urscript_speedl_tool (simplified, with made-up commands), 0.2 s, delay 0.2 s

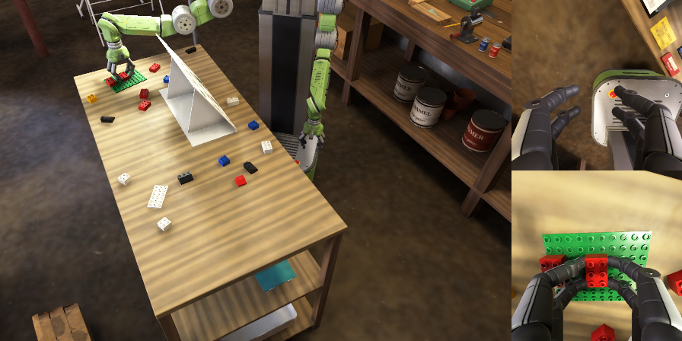R -629 1042 1585, -3 100 0, 76 2 65, 25, tips 18 -20 145, 18 20 145, -18 20 145, -18 -20 145. L 250 1362 1440, -1 100 0, -97 0 26, 49, tips 18 33 146, 18 -33 146, -18 -33 146, -18 33 146. Base. Camera 1865, -1 73 68, 100 2 0

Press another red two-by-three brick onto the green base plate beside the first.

right: speedl(in_tool([-0.001, -0.003, -0.045, 0.00, 0.00, 0.00]), a=5)
right: rq_move(235)
right: set_thumb([0.000, 0.000, 0.000])
right: set_index([0.000, 0.000, 0.000])
right: set_middle([0.000, 0.000, 0.000])
right: set_ring([0.000, 0.000, 0.000])
left: speedl(in_tool([0.002, 0.003, 0.000, 0.00, 0.00, 0.00]), a=5)
left: rq_move(154)
left: set_thumb([0.000, 0.000, 0.000])
left: set_index([0.000, 0.000, 0.000])
left: set_middle([0.000, 0.000, 0.000])
left: set_ring([0.000, 0.000, 0.000])
set_base([0.000, 0.000, 0.00])
